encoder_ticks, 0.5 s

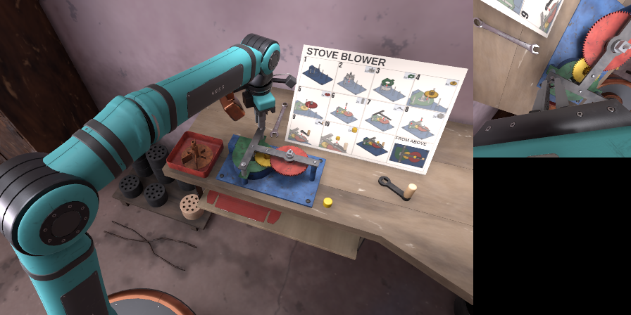R joints -2 11 90 0 78 -146, 771 23 923, 0 0 -100, -54 -84 0, 12. Camera 235 -382 1583, 45 44 -77, 63 -78 -7
2027,2176,3074,2049,2939,390,12

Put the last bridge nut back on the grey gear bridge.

2027,2178,3077,2048,2933,375,0
